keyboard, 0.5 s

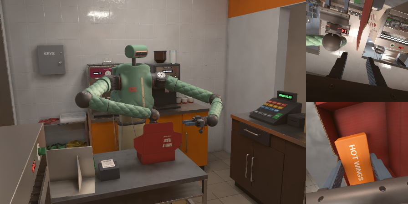R -7 661 1788, -1 100 0, 27 0 -96, 55. L 219 502 1738, -96 0 -27, 27 3 -96, 42. Base. Camera 775, 0 19 98, 100 2 0

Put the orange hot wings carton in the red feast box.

R> d38 f2 w11 x3 L> a1
